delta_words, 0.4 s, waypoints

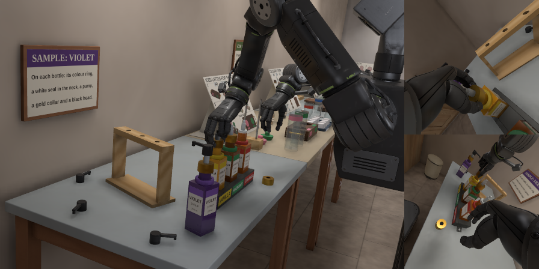R 255 278 1300, 0 100 0, -77 0 -64, 37, tips 13 15 104, 20 64 105, 5 64 105, -9 34 56, -18 33 50. L 65 277 1062, 0 100 0, 62 0 78, 33, tips 12 -14 105, 20 -61 105, 5 -60 105, -8 -33 56, -18 -33 50. Base. Camera 1249, 2 24 97, 100 -9 0

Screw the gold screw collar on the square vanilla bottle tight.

R near 1 tipaway 0 open 1t500500500i500501499r500500500l500500500 L near 1 cw 47 close 18t501484497i499506498m500506497r500500496l501500497 B500500500
